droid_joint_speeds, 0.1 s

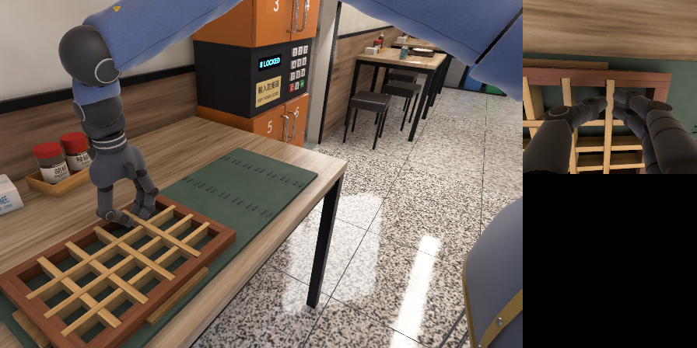R joints 113 11 -126 90 -64 21 -95, 825 -22 48, 0 -8 -100, -17 -98 8, 6, tips 0 -15 175, 15 13 178, -15 13 177. Torso joints 546. Base. Camera 344 367 489, 34 -79 -50, -91 -42 4

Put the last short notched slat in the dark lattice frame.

[0.00, 0.00, 0.00, 0.00, 0.00, 0.00, 0.00, 1.00, 0.000, 0.000, 0.000, 0.000, 0.000, 0.000, 0.000, 0.000, 0.000, 0.000, 0.000, 0.000, 0.00]
